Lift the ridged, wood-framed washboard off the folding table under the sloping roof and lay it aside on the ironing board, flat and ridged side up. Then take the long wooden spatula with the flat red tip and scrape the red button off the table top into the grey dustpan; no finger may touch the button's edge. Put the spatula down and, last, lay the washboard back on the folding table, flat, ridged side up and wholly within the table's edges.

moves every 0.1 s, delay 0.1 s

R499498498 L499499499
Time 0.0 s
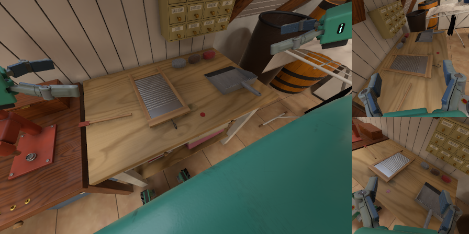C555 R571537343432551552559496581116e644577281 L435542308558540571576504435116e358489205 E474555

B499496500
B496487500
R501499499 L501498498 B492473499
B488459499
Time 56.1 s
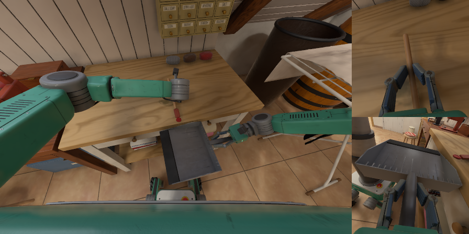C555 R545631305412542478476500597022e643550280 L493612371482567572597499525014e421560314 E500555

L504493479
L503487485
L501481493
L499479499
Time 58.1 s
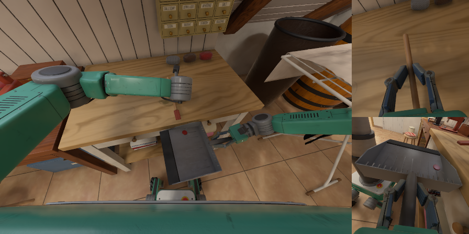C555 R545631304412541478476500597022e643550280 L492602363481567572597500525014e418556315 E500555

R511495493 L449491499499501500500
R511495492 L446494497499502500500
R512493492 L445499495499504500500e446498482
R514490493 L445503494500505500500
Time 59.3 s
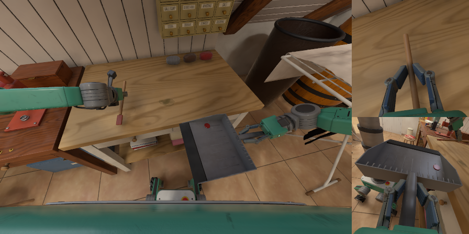C555 R570609303411542482481500598022e658537255 L428605358495569572600500507014e356548283 E500555

R501492530500518500500 L451511492500506500500
R500494532500519501500 L459514494499505500500
R499495532500519501500 L474518496
R500496532500519500500 L487521497500501500500
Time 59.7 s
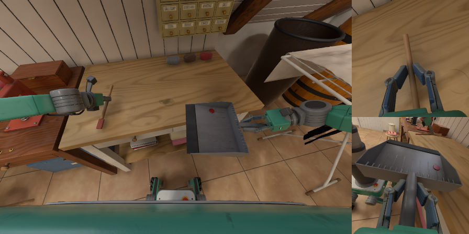C555 R572606317410542508509500600022e659537252 L407611355501570572600500499014e345546265 E500555

R500495532500519500500 L495520498
R500494531500519500500 L498516499
R500494531500519500500 L500509499
R500495531500519499500 L500505499
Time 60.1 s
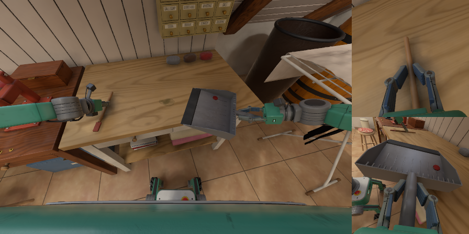C555 R572605329415543529533501595022e659537253 L405619354501570572600500498014e345548265 E500555

R500495532500519499500
R499494531500519500500
R499494532500519500500
R500494531500519500500
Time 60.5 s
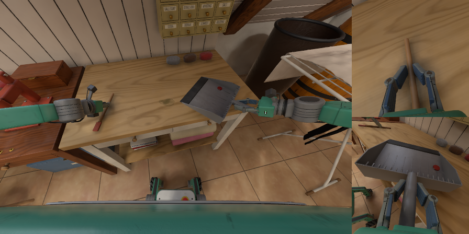C555 R572604342427545551558501582022e657537257 L405620354501569572600500498014e345548265 E500555

R500494531500519500500
R500494531500519500500e492506519
R500494531500518500500e489504523
R500493532501518500500e488504524
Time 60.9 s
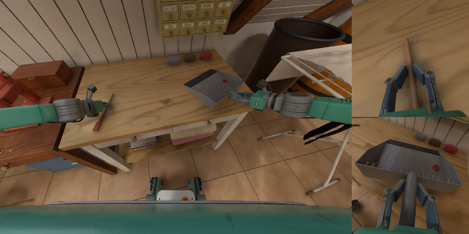C555 R572603355445547569578501562022e654539264 L405619355501569572600500498014e345548265 E500555

R500494531500519500500e486504526
R500495530500519500500e484506527
R499497528499517499500
R499502524499514499500
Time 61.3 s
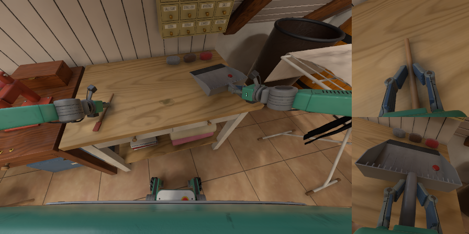C555 R572602368466549580592501539022e649540274 L405620354501569572600500498014e345548265 E500555

R500510516498509499500
R500517508497505499500
R500519502497502499500
R500516500
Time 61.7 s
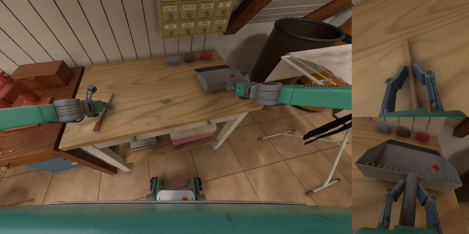C555 R573607376479553582597501525022e643541282 L405620354501569572600500498014e345548265 E500555

R500512499500500500500
R500507499
R499502499
R500500499
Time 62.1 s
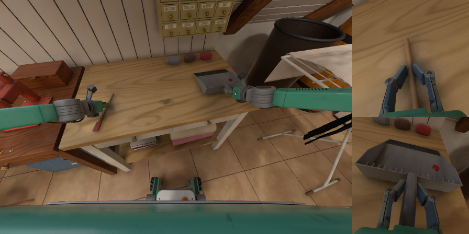C555 R573613376479555581597501524022e642544284 L405620354501569572600500498014e345548265 E500555

R500499499501500500500
hold
hold
R500497499501500500500
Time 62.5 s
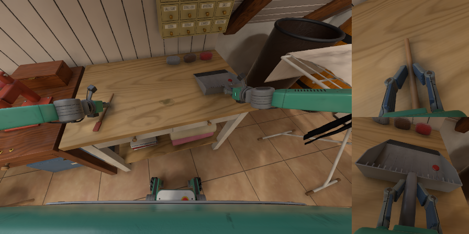C555 R573613376480555581597501524022e642544284 L405620354501569572600500498014e345548265 E500555

hold
R500497500 L500499499500500500500
hold
hold
hold
L500498499
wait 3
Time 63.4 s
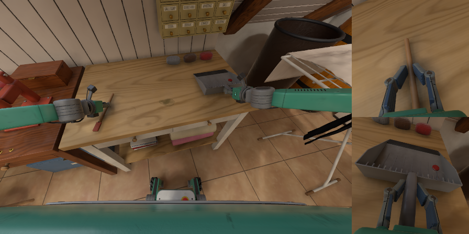C555 R573613376480555581597500524022e642544284 L405620354501569572600500498014e345548264 E500555

R500498499501500500527 L500498499500500500526
hold
hold
hold
hold
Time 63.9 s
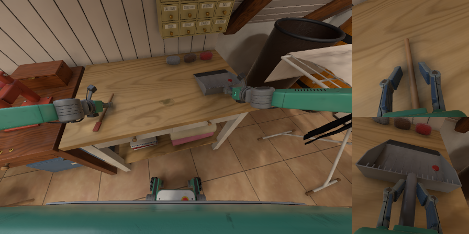C555 R573613376480554581597500524032e642544284 L405620354501569572600500498040e345548264 E500555

R500500498500500500500
hold
R500499499
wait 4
R501498499 L501499499
R502499499
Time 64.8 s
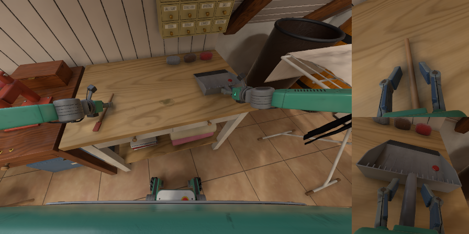C555 R573613376480554581597500524050e642544284 L405620354501569572600500498040e345548265 E500555

L501498499
hold
R500498499
hold
R500494499 L501496500
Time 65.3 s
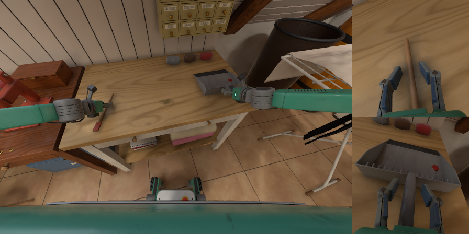C555 R573613376480554581597500524050e642544284 L406620354501569572600500498040e345548265 E500555

R500488499 L501491500
R499478499 L502480499
R498469498 L503469499500501500500
R492461496500499500500 L511460500501502500500
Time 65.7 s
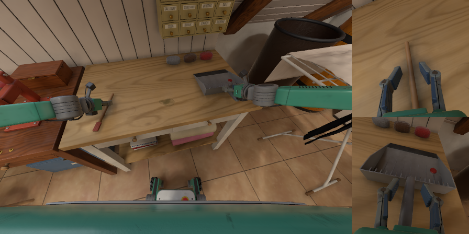C555 R573607376480554582597500524050e643542283 L406615354501569572600500498040e345547264 E500555

R484458492 L519457500502502500503
R476458489499498499500 L528457500503502500500
R469458487499497499500 L533457500503503500504
R465458486499497500500 L537456501504504500500
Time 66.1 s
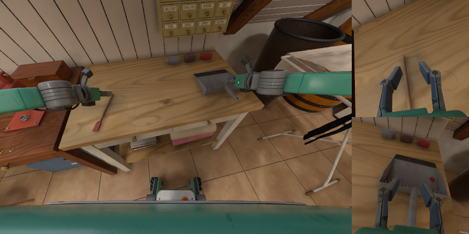C555 R565591373478555581597500526050e643532283 L415598355504567574600500495041e345542266 E500555

R464458485499497500500 L538456501504504500500e511493522
R464458484499497500500 L538457500504504499500e513492523
R464459484499497500500 L537458500504504499503
R465459485499497500500 L537456501504503500500
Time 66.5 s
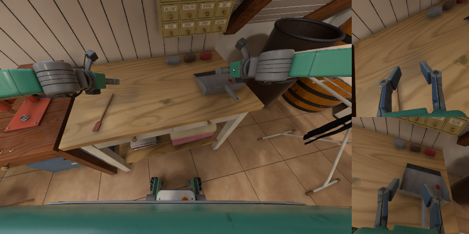C555 R550574366475556579595500530050e638522287 L430580355509563577599500489047e349538274 E500555

R467461486499497500500 L537456501504503500500
R473468488 L535460500504504500500
R481476491500498500500 L531464499503503499503
R489486495 L523474499502502499500
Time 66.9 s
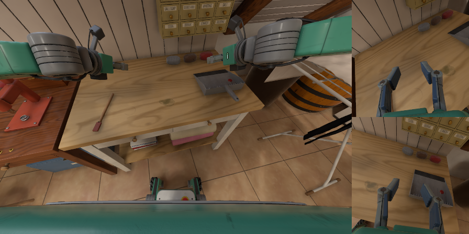C555 R538560361473557577594500533050e631512291 L445564355513559580599500484050e357531284 E500555

R496493497 L514483500
L506492500501501500500
R501498499500500500500
hold
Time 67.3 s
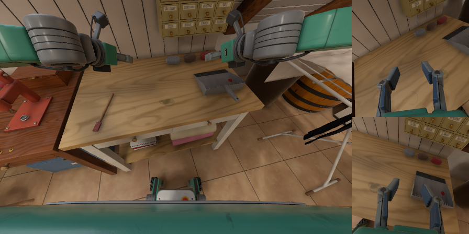C555 R536558361472557577594500534050e630509292 L450558356514557581599500483050e361527288 E500555

hold
R500499499
B498501504
B493502514
B487504527
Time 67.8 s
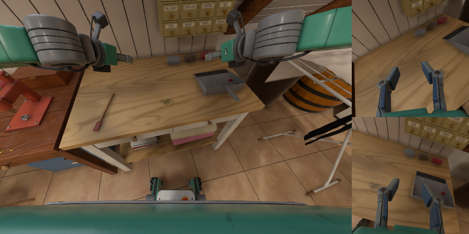C555 R536558361472557577594500534050e630509291 L449558356514558581598500483050e361527289 E500555

B480505540
B474507553
B468508564
B465509571
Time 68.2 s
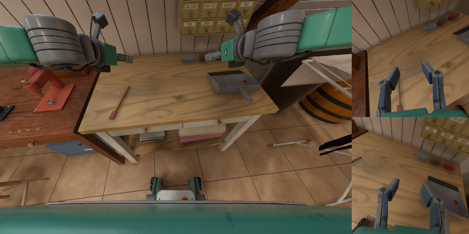C555 R536558360472557577594500534050e631509290 L449558355514557581599500483050e362527293 E500555

L499498498 B462509576
B461509579
B461508578
B463508575
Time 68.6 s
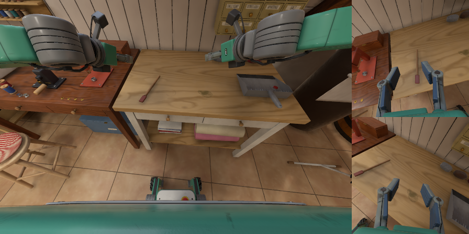C555 R536558361472557577594500534050e633509290 L450558356514557581598500483050e364527294 E500555

B466508569
B470508561
B475506550
B482505538
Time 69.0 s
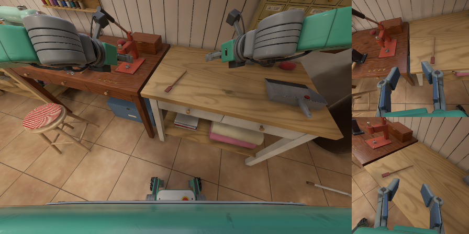C555 R536558361472557577594500534050e632509291 L450558356515557581598500483050e363527293 E500555

B489503524
B495502511
B500504507
B503510513
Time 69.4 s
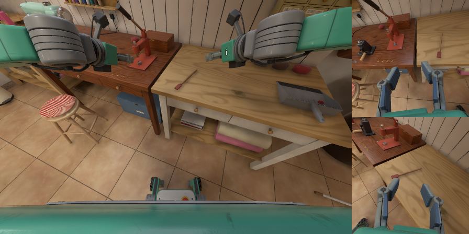C555 R537558361472557577594500534050e631509292 L450558356514557581598500483050e362527289 E500555

B504518523
B505526532
B506533542
B507538551
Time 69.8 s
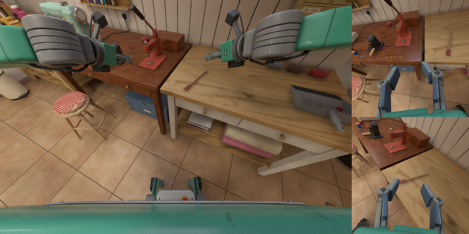C555 R535558361471557577594501534050e629509290 L448558356514557581599501483050e360527290 E500555

B507543559
B508548566
B508553572
B508557577
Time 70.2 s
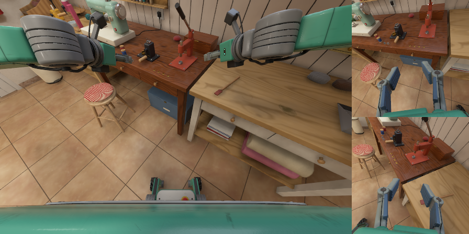C555 R535558361472557577594500534050e632509288 L448558356514557581599500483050e363527290 E500555

B508560581
B509562584
B509563586
B509563586
